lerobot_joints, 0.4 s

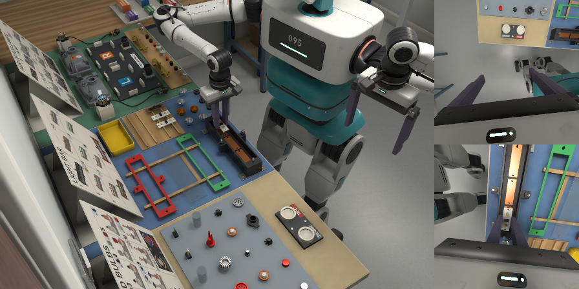R joints 75 48 -88 135 -103 90 10, 301 -158 890, 0 0 -100, 98 -22 0, 23. L joints 169 82 -126 131 -52 115 -126, 241 339 1143, 0 0 -100, 0 -100 0, 128. Torso joints 381. Base. Camera 1039 650 1908, -46 -52 -72, -73 68 -2
{"right_j1.pos": 75.4, "right_j2.pos": 47.8, "right_j3.pos": -88.2, "right_j4.pos": 135.2, "right_j5.pos": -103.5, "right_j6.pos": 90.4, "right_j7.pos": 9.8, "right_grip.pos": 18, "left_j1.pos": 169.5, "left_j2.pos": 81.9, "left_j3.pos": -125.7, "left_j4.pos": 130.8, "left_j5.pos": -52.4, "left_j6.pos": 115.3, "left_j7.pos": -125.8, "left_grip.pos": 100, "t1.pos": 381.0, "forward.pos": 0.0, "left.pos": 0.0, "turn_left.pos": 0.0}

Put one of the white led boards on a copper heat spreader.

{"right_j1.pos": 74.3, "right_j2.pos": 47.7, "right_j3.pos": -89.2, "right_j4.pos": 134.7, "right_j5.pos": -105.3, "right_j6.pos": 89.6, "right_j7.pos": 9.6, "right_grip.pos": 10, "left_j1.pos": 169.5, "left_j2.pos": 81.9, "left_j3.pos": -125.7, "left_j4.pos": 130.8, "left_j5.pos": -52.4, "left_j6.pos": 115.3, "left_j7.pos": -125.8, "left_grip.pos": 100, "t1.pos": 381.0, "forward.pos": -0.2, "left.pos": 0.0, "turn_left.pos": 0.0}
